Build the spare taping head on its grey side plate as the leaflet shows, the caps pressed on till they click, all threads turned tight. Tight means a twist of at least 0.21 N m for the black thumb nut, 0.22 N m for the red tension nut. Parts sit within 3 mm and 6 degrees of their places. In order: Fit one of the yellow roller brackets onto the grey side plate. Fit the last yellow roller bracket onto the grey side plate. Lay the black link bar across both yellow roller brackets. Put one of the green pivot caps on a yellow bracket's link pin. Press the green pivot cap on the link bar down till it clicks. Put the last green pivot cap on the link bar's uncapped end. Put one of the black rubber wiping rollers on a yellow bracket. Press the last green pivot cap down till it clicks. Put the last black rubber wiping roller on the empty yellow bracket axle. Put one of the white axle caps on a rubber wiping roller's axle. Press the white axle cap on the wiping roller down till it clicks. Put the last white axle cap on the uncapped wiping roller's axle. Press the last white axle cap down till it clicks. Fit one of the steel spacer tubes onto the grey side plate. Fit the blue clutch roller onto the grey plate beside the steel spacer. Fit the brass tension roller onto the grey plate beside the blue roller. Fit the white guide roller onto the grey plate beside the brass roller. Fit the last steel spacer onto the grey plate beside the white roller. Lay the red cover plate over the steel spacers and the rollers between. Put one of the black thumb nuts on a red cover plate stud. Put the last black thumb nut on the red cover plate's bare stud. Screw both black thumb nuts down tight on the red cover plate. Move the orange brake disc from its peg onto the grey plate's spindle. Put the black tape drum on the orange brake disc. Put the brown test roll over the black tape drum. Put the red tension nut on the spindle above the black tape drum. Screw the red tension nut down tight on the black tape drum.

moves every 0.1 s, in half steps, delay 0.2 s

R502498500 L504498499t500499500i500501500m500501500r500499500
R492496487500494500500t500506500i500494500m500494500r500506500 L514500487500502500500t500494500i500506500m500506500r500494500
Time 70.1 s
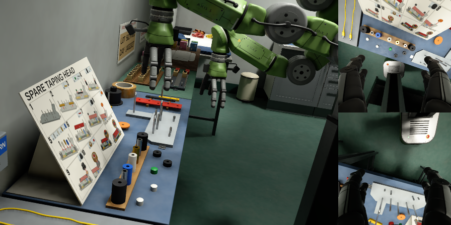C520 R554598570500600500521500402126t518426647i518574647m482574647r482426647e627556553 L497559476500600500479500598126t518574647i518426647m482426647r482574647e573511467

R474494470500486500500t500512500i500489500m500489500r500511500 L529500469500504500500t500488500i500512500m500512500r500488500
R459490450500476500500t500511500i500489500m500489500r500511500 L547508445500506500500t500488500i500512500m500512500r500488500
R444488435500466502500t500509499i500489499m500489499r500511499 L563516428500508500500t500491500i500511500m500511500r500489500
R436488424500462502500t500506500i500489500m500489500r500511500 L571524421500508500500t500494500i500511500m500511500r500489500
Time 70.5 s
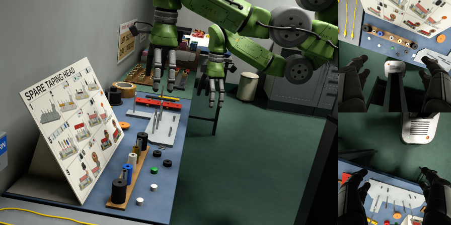C520 R550597566501600500528500404115t518435647i518565647m482565647r482435647e625556554 L501559472500600500481500598114t518565647i518435647m482435647r482565647e575513465

R434486422500462500500t500505500i500489500m500489500r500511500 L571528419500508498500t500495500i500511500m500511500r500489500
R432486425498462500500t500506500i500488500m500488500r500512500 L571530419500508498500t500495500i500511500m500511500r500489500
R432488427498462502500t500507500i500489500m500489500r500511500 L569530419500508498500t500494500i500511500m500511500r500489500
R433488429498462502500t500508500i500489500m500489500r500511500 L569530421500508498500t500492500i500511500m500511500r500489500
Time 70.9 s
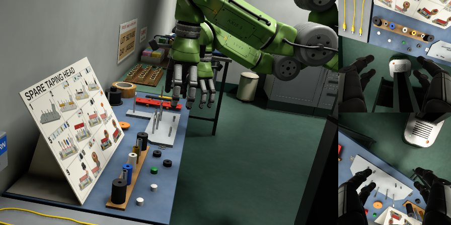C520 R536595550501600501554500416094t518443647i518553647m482553647r482447647e611554554 L515564455499600500487500599092t518556647i518448647m482448647r482552647e589521458

R433488429498462502500t500508500i500488500m500488500r500512500 L570532423500510498500t500492500i500511500m500511500r500489500
R432488427498462502500t500508500i500488500m500488500r500512500 L569534421500510498500t500491500i500512500m500512500r500488500
R434490426498462502500t500509500i500488500m500488500r500512500e458488483 L569534421500508498500t500491500i500512500m500512500r500488500e549526479
R434490426498462502500t500509500i500488500m500488500r500512500 L570536423500508498500t500491500i500511500m500511500r500489500
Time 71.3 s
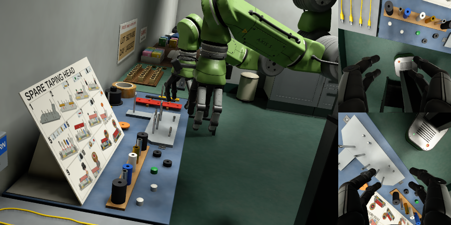C520 R520593534501600501576500435071t518453647i518539647m482539647r482461647e595550549 L530571438499600501494499600071t518547647i518461647m482461647r482539647e603527451

R432490427500462500500t500511500i500495500m500495500r500505500 L570536423498508498500t500490500i500506500m500506500r500495500
R428490427500462502500t500512500i500494500m500494500r500506500 L568538423498508498500t500488500i500504500m500504500r500496500
R431496429498464502500t500512500i500496500m500496500r500504500 L566542425500508498500t500499499i500503499m500503499r500497499
R440498435498468502500t500505499i500490498m500490498r500510498 L558540437500508498500t500486496i500522493m500522493r500477493
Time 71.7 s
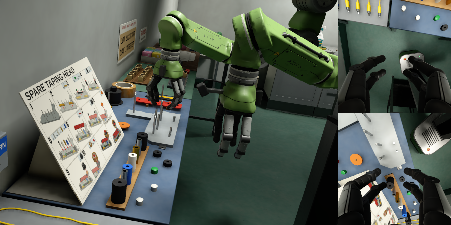C520 R505591518501600501591499459048t518464647i518528647m482528647r482472647e579544541 L544579421499600500500500600048t518536647i518472647m482472647r482529647e614532448

R453502449498474502500t500521493i500468487m500468487r500532487 L543536454t500496500i500501500m500501500r500499500
R470504471498482502500t500503500i500501500m500501500r500500499 L526526473498502498500t500488498i500513496m500513496r500487496
Rt500514497i500486495m500486495r500514495e489492494 L513510492498502500500t500502502i500489503m500489503r500511503e500514498
R500500502t500493504i500517506m500517506r500483506 Lt500502501
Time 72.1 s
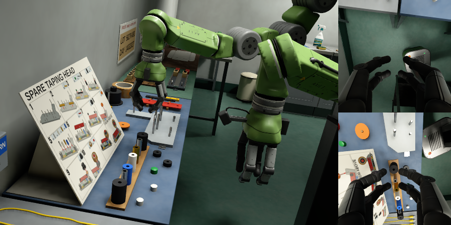C520 R494591506501600501598499478025t518476645i518516644m482516644r482484644e565536533 L554587409500600501504499600026t518525645i518484644m482484644r482516644e621536446

R503498504498500502500t500495502i500511503m500511503
hold
Rr500494501
hold
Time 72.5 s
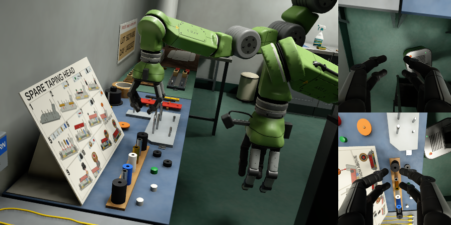C520 R492591504500600501598500482023t518479646i518518645m482518646r482482645e564535532 L556588407500600500505500600036t518527647i518475646m482475646r482525646e622538446

R503498504
R503498504
L503498504
hold
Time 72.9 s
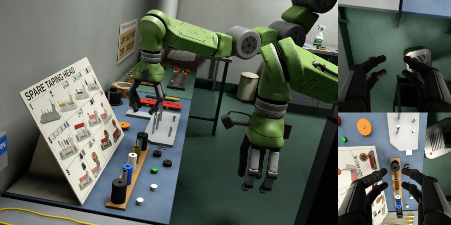C520 R492591504500600500598500482031t518476647i518523646m482524646r482476646e564535532 L555588407500600500505500600038t518527647i518473647m482473647r482527647e622538446

hold
L502498502 B501499499
B507495492
B516487479
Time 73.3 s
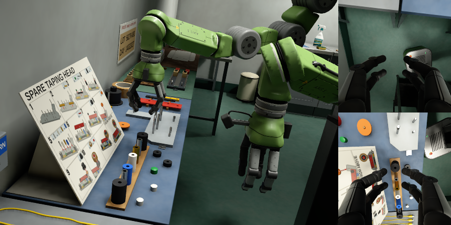C520 R492591504500600500598500482031t518476647i518523646m482524646r482476646e564535532 L556588408500600500505500600038t518527647i518473647m482473647r482527647e622538446

B526478466
B535471455
B541466448
B543463444
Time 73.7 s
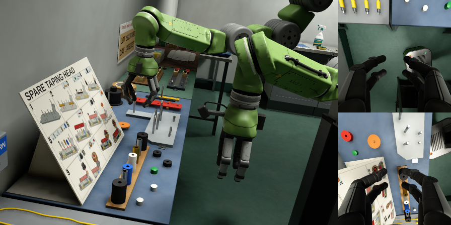C520 R484590520499600501597501474031t518476647i518524646m482524646r482476646e558535541 L540588419499600501512500599038t518527647i518473647m482473647r482527647e611538451

B542464444
L510496498500500500500 B539467448
B534472456
B526478466
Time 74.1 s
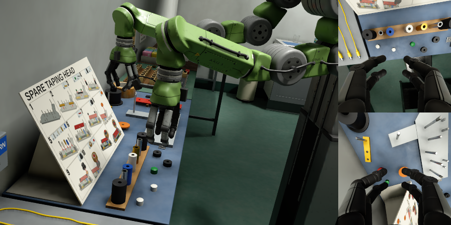C520 R466592558501600500592499460031t518476647i518524646m482524646r482476646e544535568 L506589449501600500527500596038t518527647i518473647m482473647r482527647e581537471

B516486478
hold
hold
hold
